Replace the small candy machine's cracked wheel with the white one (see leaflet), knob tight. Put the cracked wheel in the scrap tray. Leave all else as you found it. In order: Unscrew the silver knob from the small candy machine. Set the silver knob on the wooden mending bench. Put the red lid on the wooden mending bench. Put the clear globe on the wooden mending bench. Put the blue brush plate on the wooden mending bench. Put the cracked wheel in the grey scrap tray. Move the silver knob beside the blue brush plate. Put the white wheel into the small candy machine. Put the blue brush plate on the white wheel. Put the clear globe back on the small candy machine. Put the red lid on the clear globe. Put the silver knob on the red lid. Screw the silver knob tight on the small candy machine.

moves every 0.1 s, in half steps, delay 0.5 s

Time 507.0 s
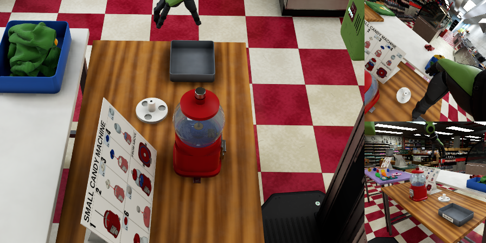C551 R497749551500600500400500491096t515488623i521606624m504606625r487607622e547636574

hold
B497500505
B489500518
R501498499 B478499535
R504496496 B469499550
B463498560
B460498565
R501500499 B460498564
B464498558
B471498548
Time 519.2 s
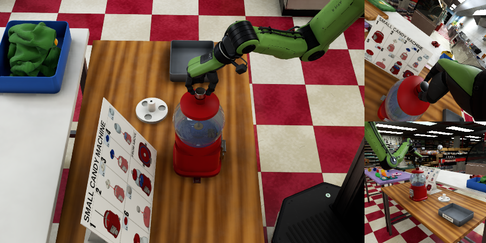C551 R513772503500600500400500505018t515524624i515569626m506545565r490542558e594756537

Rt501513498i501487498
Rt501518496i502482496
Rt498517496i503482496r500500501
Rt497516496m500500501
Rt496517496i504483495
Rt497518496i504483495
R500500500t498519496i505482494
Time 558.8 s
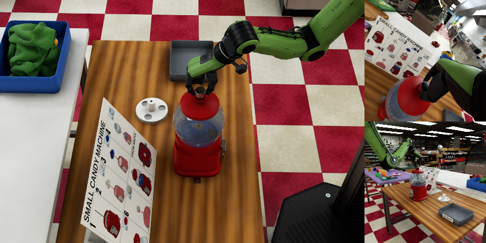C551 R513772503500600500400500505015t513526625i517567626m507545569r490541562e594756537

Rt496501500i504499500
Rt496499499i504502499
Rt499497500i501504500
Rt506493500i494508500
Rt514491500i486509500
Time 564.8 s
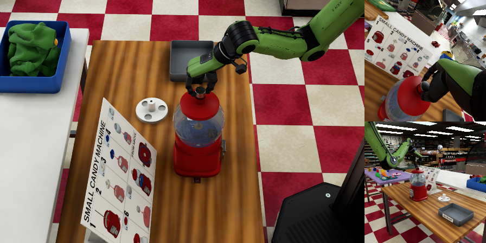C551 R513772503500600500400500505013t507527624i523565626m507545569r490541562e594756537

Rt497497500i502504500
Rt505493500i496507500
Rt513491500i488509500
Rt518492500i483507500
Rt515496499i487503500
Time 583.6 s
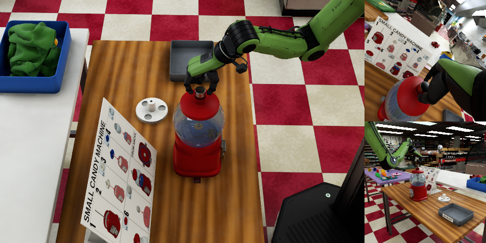C551 R513772503500600500400500505022t515521624i515573625m506543574r490540566e594756537

Ri500489500
Rt500501500i500496500
Rt501504498i501496498m500500499r500500499
Rt501509497i502492497m500500497r500500497
Rt501512497i501490497
Rm500500497r500500497
Rt501512497i501490497m500500497r500500497
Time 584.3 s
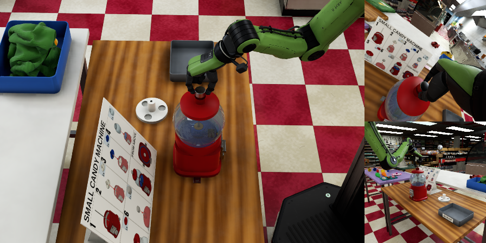C551 R513771503500600500400500505015t515526625i515568626m506543574r490540566e594756537

Rm500500497
Rm500500497r500500497
R500498500
R500494500i501489498m500500497r500501497
R500490500
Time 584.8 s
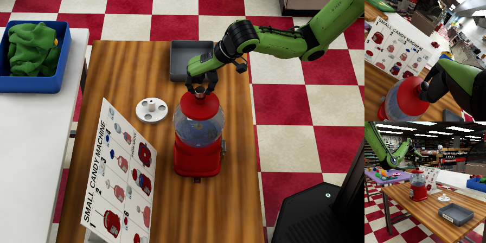C551 R513771503500600500400500505014t515526624i515567625m506544571r490540562e594756537

R500490500t500511498m500500497r500501498
hold
R500498500500500500500m500501498r500501499
hold
hold
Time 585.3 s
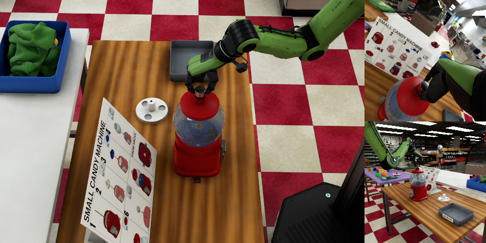C551 R513771503500600500400500506014t516527624i515568625m507544567r490541558e594756537

R502480507500506500500
R503464517500512500500
R507482539500520500500
R509510563500530500500
R510534579500534500500
R512550586503534500500
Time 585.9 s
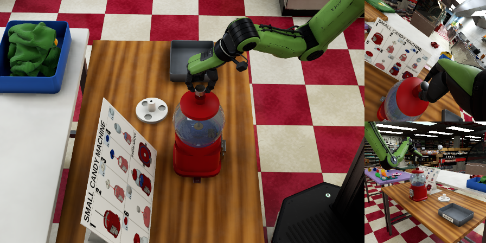C551 R513770503500600500400500506014t515526624i515567626m507545564r490542556e593756537

R511560585503530500500
R510566579504524501500
R510572573503520500500
R510576570503516500500
R509580566501512501500
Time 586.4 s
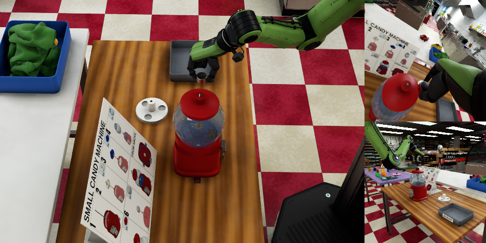C551 R515769516499600500404500527014t515526624i515567626m507545564r490542556e593754548

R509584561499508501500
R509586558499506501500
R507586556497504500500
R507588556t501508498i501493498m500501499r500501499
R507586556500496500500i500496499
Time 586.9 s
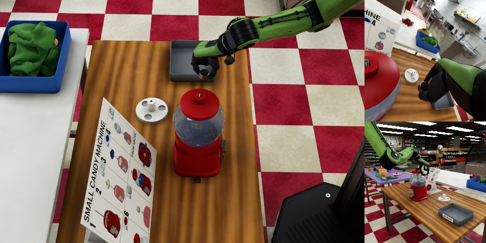C551 R518788537500600502412499548014t515526624i515567626m507545564r490542556e602750564

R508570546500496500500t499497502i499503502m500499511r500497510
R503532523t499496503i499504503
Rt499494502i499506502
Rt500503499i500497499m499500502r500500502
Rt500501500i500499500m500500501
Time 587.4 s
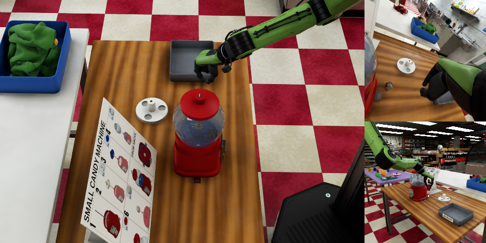C551 R520813553500600500415500552000t516537622i517556623m507545563r490543556e608749569

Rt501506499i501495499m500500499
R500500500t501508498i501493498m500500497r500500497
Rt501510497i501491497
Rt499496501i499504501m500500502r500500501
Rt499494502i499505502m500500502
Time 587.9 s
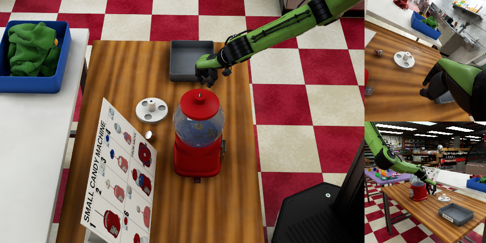C551 R521822559500600500414500551002t515534624i516559625m506544574r490540566e609749569

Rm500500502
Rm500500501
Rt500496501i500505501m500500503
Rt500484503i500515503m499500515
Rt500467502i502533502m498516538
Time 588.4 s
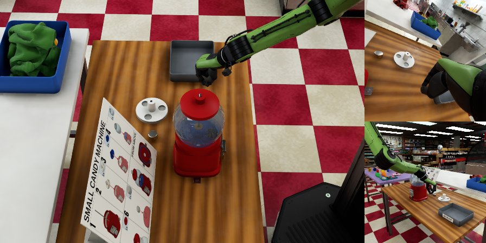C551 R521822559500600500414500551000t516541623i517554624m506544572r490540564e609749569

Rt501463499i504533500m497545547
Rt501471497i507528497m500554534
Rt500481496i506517496m502541513
Ri504510497
Rm501512499
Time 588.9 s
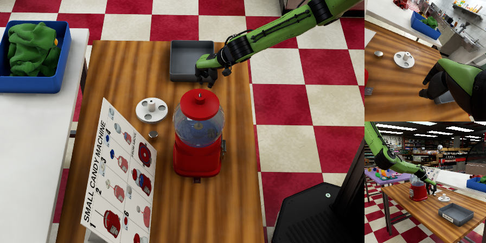C551 R521822559500600500414500551014t515527627i516568628m506543584r490540566e609749569

hold
hold
R500486500500506500500
R500468500500514500500
R500448494500522500500
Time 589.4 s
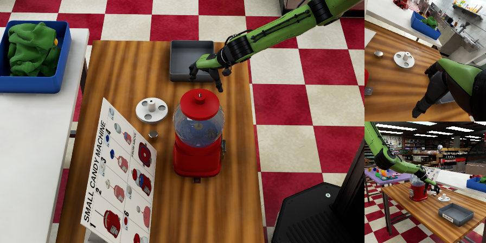C551 R521822559500600500414500551096t515489623i523602626m506599626r490540566e609749569

R498434487500528500500t500502501i501500500m500498500
R495426465500516500500t500510501i500491500m500489500
R493428438500496500500t500511501i500491500m500488500
R490430424501482499500t500513501i500492499m500488500
R490434421501476499500i500492499m500488500
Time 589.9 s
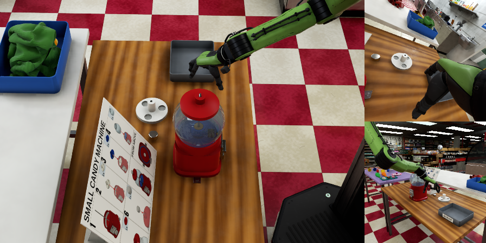C551 R521818559500600500417500555096t515488623i523602626m506606625r490540566e609748570

R489434418500474500500i500490500m500488500
R489436418500472500500t500503498i500489500m500488500
R489436418500472500500t500508499i500495500m500495500
R491434417500472500500t500510500i500496500m500496500
R491434417500472500500t500501500
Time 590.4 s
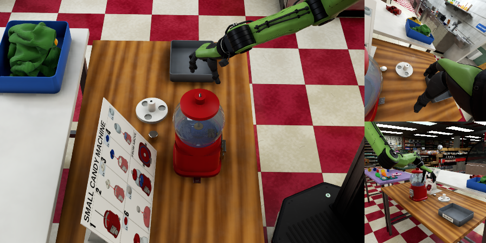C551 R519797545500600500418500558075t515502627i523591626m506592625r490540566e605749568

R489436418500470500500t500504500i500494499m500495499r500501498
R491440422500470500500t500504500i500499500m500499500r500501500
R491448428500472500500i500499500m500498500
R493476444500478500500t500501500i500502500m500502500r500500501
R496506460499482499500t500501500
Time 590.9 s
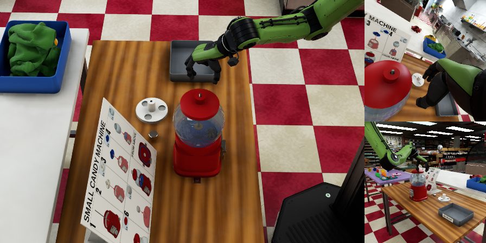C551 R516779523500600500406500534053t515511624i523580626m506580625r490540566e599753556

R498532476500488500500
R500546492500492500500
R500548497500494500500
R501538499
R501524499
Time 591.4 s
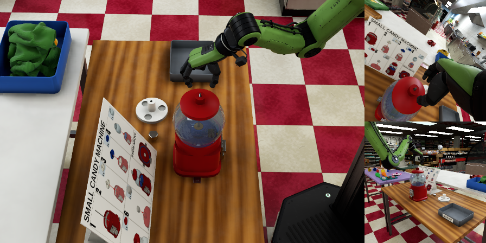C551 R513767505500600500400500510048t515515625i523578625m506578625r490541566e592755540

hold
hold
hold
Rt500507500i500494500m500494500
Rt500512500i500488500m500489500
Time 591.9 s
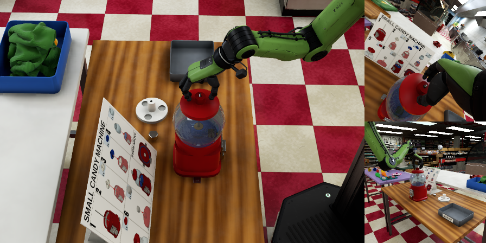C551 R513778503500600500400500503048t515515625i523578625m506579625r490541566e596757538

R500500500t500512500m500489500
Rt500511500i500489500m500489500
Rt500500499i500492500m500492500
Rt500505498i500499499m500500499
R500500500500500500500t501512496i499498498m500499498r500500497
Rt502519495i499498498m500498498
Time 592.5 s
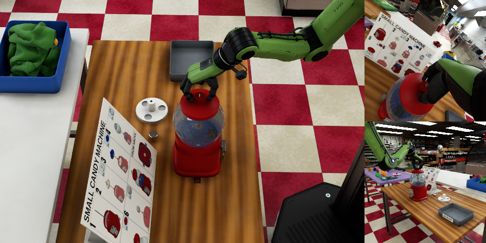C551 R513778503500600500400500503037t515521625i523573625m506573625r490541566e597757538

Rt502515496i499495498m500495498r500500497
Rt501514497i499492499m500493498r500500497
hold
Rr500500497
Rr500501497
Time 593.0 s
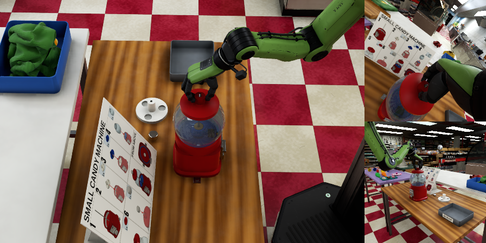C551 R513778503500600500400500503026t515526624i524567625m506568625r490541564e597757538

R501490499
R501470499500502500500i499493498r500501497
R500446500500504500500
R500426500500506500500
R505422491r500501499
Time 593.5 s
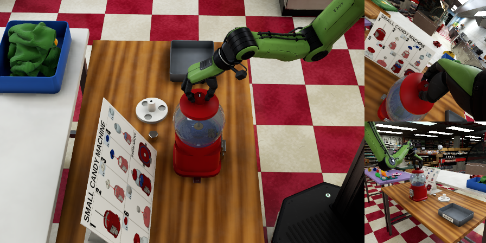C551 R513778503500600500400500503025t515527624i524567626m506567625r490541560e597757538

R518432476500492500500
R533452457500480500500
R542478444500470500500
R548500438500466500500
R551510435499464499500
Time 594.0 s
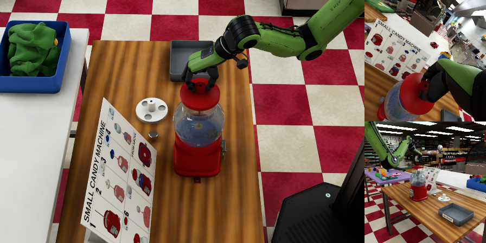C551 R513765503500600500400500507025t515527624i524567625m506567625r490542556e592756537

R551518432499462499500
R551534432499462499500
R548552435499466499500
R542572444499472499500
R533586457500478500500
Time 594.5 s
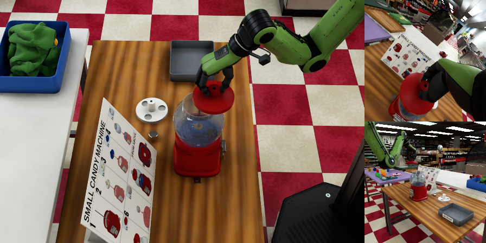C551 R524758490499600500401499483025t515527624i524567625m506567625r490543556e593757526

R523598473500486500500
R515604481500492500500
R511606486501494501500
R510606487500496503500
R508604488
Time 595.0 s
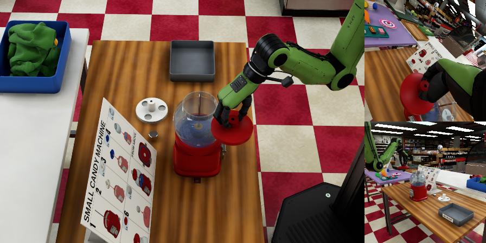C551 R535770474501600499411500455025t515527624i524567625m506567625r490543556e610761514

R510604490
R510604490500498500500
R508600491
R505586491
R504570493
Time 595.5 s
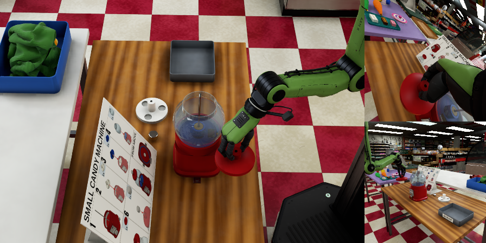C551 R539801468500600500415500447025t515527624i524567625m506567625r490543556e623763514

R501554496
R501546499
R503542500
R500540500499502501500
R499536499
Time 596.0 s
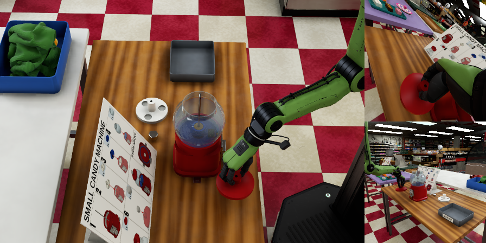C551 R542826466500600500416500446025t515527624i524567625m506567625r490543556e624763514

R500528500
R501514501
hold
hold
R500500500t502513497i499494498
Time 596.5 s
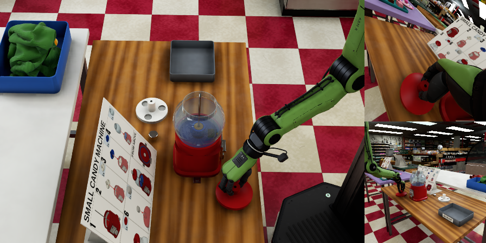C551 R542840465500600500415500447025t515527624i524567625m506567625r490543556e620763512

Rt501500501i500508500m500502499r500499503
Rt501472501i502535496m500524499r499498521
Rt503449492i500553488m499545494r498522552
Rt500443482i498549484m498556484r496574551
Rt500462482i496528487m498539485r499584528
Rt497484488i497513492
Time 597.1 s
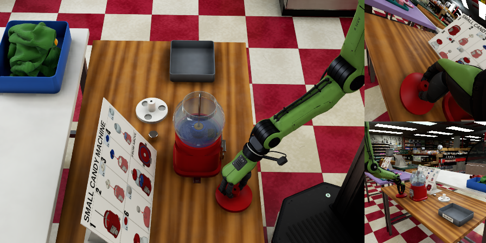C551 R542844465499600500415499447025t515527624i524567625m506567625r490543556e618762512

Rt499496496i499506496m499507496
Rt499498497m500503498r500511493
R500492500
R500470500
R500444503t500506506i500492507m500492507r500494506
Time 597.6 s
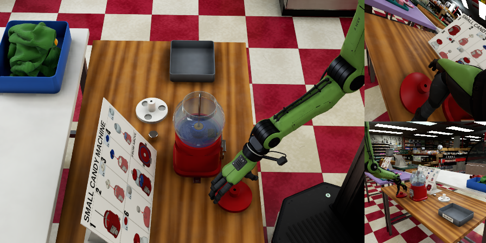C551 R542844465499600500415499447096t516467610i522626610m504626611r487613613e618762512

R495418509t500512510i500486511m500487510r500489510
R489402514500502500500i500486511m500487510r500489509
R484398520501504499500t500509506i500492505m500494504r500493505
R479398525501506499500t500505503i500496502m500495503r500495503
R478396526500510500500t500504502i500498501r500496503
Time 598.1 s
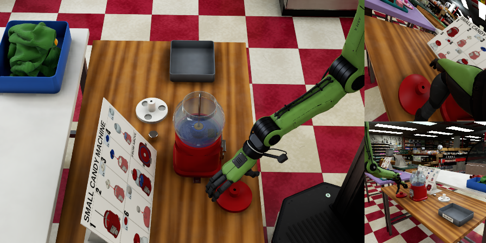C551 R542839465499600500415499447096t515464606i521630608m504631608r488630604e620763512

R478396529499510499500t500498500i500497502m500499501
R478398529500512497500t500492495i500499500m500499501r500499501
R475398529499514499500t500498500
R470402535500518500500t500504501i500499500m500499500
R464408543501522499500t500511504i500496501m500498500
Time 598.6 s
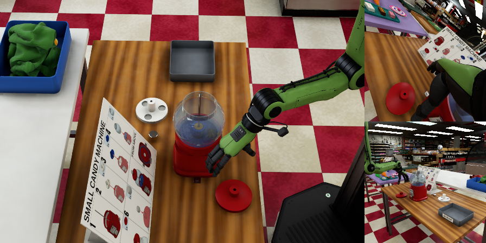C551 R538812470500600500413499450096t515478618i521615619m504616620r488617615e624763516

R459416552501526499500t500501500i500501500m499500500
R453424558501530501500t500501500i500502499m500500501
R449436562501534501500t500504502i500499501m500498501
R449450565500536500500t500500501i500501500m501500500
R453468561501534499500t500499500m500501500
